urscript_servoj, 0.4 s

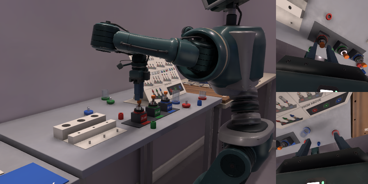R joints 92 74 -79 114 -84 101 -135, 389 -347 182, 0 0 -100, -8 -100 0, 78. L joints 105 43 -106 124 -84 79 -87, 361 142 117, 0 0 -100, 26 -97 0, 31. Torso joints 405. Base. Camera -346 1084 406, 59 -78 -22, -80 -60 0
servoj([1.6134, 1.2982, -1.3874, 1.9950, -1.4713, 1.7694, -2.3590]) # right
rq_move(74) # right
servoj([1.8385, 0.7528, -1.8507, 2.1589, -1.4594, 1.3868, -1.5115]) # left
rq_move(182) # left
set_torso([0.405])
set_base([0.000, 0.000, 0.0000])

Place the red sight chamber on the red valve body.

servoj([1.4730, 1.5749, -1.4563, 2.1301, -1.5664, 1.5834, -2.3761]) # right
rq_move(121) # right
servoj([1.9328, 0.9429, -1.8089, 2.1011, -1.3601, 1.5174, -1.7516]) # left
set_base([0.000, 0.000, 0.0003])
